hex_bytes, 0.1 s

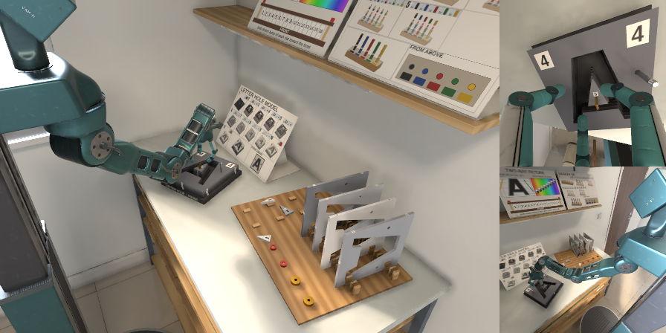R -198 771 1245, -12 99 5, 18 7 -98, 63, tips 0 -40 152, 35 20 153, -34 20 153. Base. Camera 1713, 0 55 83, 100 -1 0

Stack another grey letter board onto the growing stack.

7F67FA7A1800800800923800800800800800800800800800800800800
